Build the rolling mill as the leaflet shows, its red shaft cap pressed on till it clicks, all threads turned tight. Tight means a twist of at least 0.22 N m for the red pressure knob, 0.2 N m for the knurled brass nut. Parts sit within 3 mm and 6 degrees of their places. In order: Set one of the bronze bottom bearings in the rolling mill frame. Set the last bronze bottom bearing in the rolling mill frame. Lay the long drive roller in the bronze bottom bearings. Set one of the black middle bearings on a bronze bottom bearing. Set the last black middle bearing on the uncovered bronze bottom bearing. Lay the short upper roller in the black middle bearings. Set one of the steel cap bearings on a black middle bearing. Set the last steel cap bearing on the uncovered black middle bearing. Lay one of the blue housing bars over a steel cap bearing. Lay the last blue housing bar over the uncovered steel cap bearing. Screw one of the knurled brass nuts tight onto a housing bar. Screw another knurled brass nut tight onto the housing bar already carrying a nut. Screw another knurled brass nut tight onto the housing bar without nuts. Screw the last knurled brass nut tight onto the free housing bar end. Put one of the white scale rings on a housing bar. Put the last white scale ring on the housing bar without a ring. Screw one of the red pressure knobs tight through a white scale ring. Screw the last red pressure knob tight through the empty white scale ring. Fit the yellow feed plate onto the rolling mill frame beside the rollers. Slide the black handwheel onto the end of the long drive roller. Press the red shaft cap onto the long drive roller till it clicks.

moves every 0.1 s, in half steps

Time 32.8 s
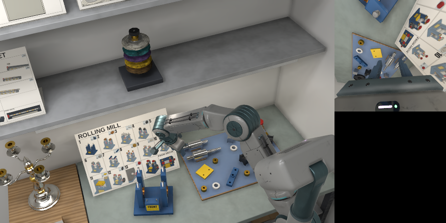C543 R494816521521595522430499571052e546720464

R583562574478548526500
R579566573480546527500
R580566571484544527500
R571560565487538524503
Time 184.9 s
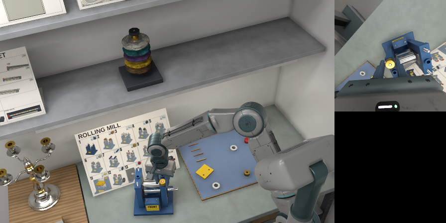C543 R475813477500600500402500518031e553716465

R500500500500382500500
R500500500500382500500
R500500500500390500469
R500500500500428498500
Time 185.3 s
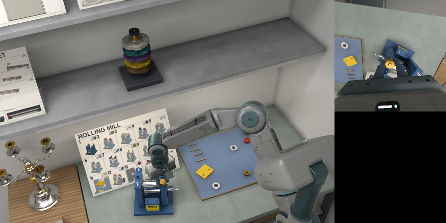C543 R475813477500600501419500442025e556721472

R498500500500470500500
hold
R500500500500508500500
R500502500500548500500e495494493
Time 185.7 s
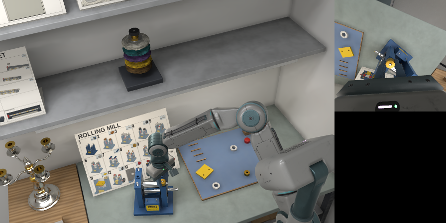C543 R475813477500600501426500432024e556721472

R500502500500590500500
R500502500500614500500
R500502500500618500500
R500502500500618500500
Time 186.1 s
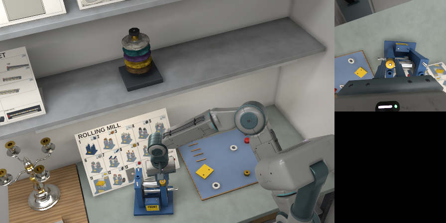C543 R475813477500600500400500495024e554718467

R500502500500618500500
R500502500502618500500
R500502500502618500500
R500502500502618500500
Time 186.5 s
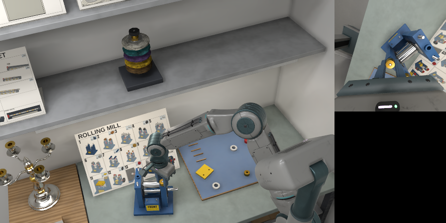C543 R475813477500600500428500570024e551714460

R500502500500618500500
R500502500500618500500
R500502500502618500500
R500502500502618500500
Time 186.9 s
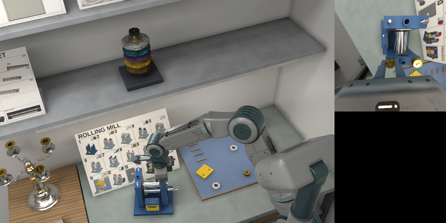C543 R475813477500600500503500600024e547712453

R500502500502618500500
R500502500502618500500
R500502498502618500500
R500502498502618500500
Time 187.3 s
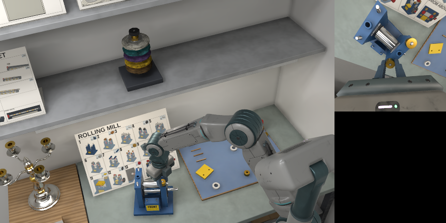C543 R475814477500600500575500566024e544710447

R500502498502618500500
R500502498502618500500
R500502498500618500500
R500502498500618500500
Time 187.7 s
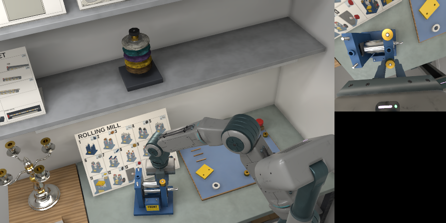C543 R475814477500600500600500490024e541710442

R500502498502618500500
R500502498502618500500
R500502500502618500500
R500502500500618502500e487502481
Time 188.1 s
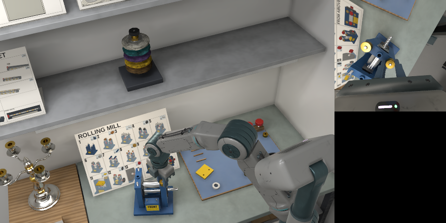C543 R475814477500600500561500420024e538710436

R500502500502612502500
R500502500502574500500
hold
R500502500500504500500
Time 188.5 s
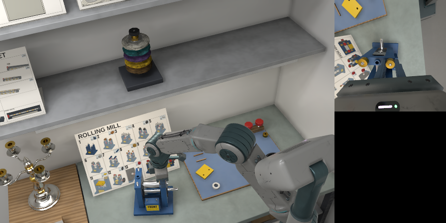C543 R475814477500600500512500401024e536710433

hold
hold
R500502498500500500510
R500502498500500500506
